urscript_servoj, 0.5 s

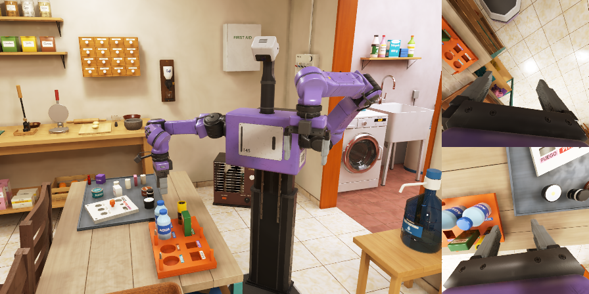R joints 60 79 123 124 48 118 46, 411 -320 981, 0 0 -100, -68 -73 0, 64. L joints 152 33 38 79 -4 -115 62, 519 273 1231, 0 0 -100, 0 100 0, 94. Torso joints 766. Base. Camera 1445 457 1534, -86 -42 -29, -44 90 0
servoj([1.0520, 1.3746, 2.1471, 2.1569, 0.8315, 2.0662, 0.8025]) # right
rq_move(80) # right
servoj([2.6596, 0.5783, 0.6595, 1.3832, -0.0621, -2.0144, 1.0842]) # left
rq_move(0) # left
set_torso([0.766])
set_base([0.000, 0.000, 0.0000])

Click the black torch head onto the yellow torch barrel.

servoj([0.9927, 1.7547, 2.0201, 2.1658, 1.0700, 1.7018, 0.6646]) # right
servoj([2.6575, 0.5773, 0.6596, 1.3807, -0.0628, -2.0143, 1.0830]) # left
set_base([0.000, 0.000, 0.0001])
